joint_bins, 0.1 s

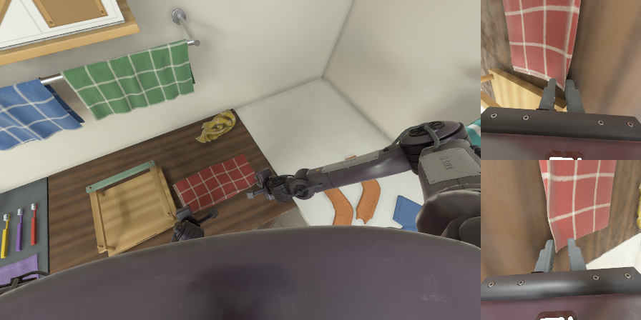R joints 61 42 -125 98 3 -39 7, 438 -130 806, 54 20 -82, 77 27 57, 21. L joints 9 39 -86 103 55 -63 -35, 335 160 804, 54 19 -82, -78 -27 -57, 15. Torso joints 863. Base. Head -8 60. Camera 120 -9 1557, 49 -7 -87, -14 -99 0

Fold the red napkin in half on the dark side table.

128 128 128 128 128 128 128 55 128 128 128 128 128 128 128 56 128 128 128 128 128 128
